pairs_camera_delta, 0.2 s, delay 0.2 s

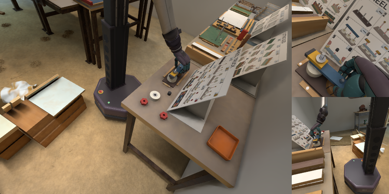R 209 -180 870, -10 52 85, 90 40 -15, 25, tips 16 28 124, 21 69 125, 4 67 124, -12 65 122, -27 66 110. Base. Camera 1412, 17 -60 -78

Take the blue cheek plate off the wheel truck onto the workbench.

position x=+2 y=-2 z=-4 rotation rx=-0.1 ry=+0.6 rz=+0.8 grip=-15 thumb thumb_x=+2 thumb_y=+25 thumb_z=-9 index index_x=-1 index_y=-17 index_z=-5 middle middle_x=+0 middle_y=-7 middle_z=-2 ring ring_x=+0 ring_y=-4 ring_z=-1 little little_x=+0 little_y=-1 little_z=+0 | base forward=+0 left=+0 turn_left=+0.0
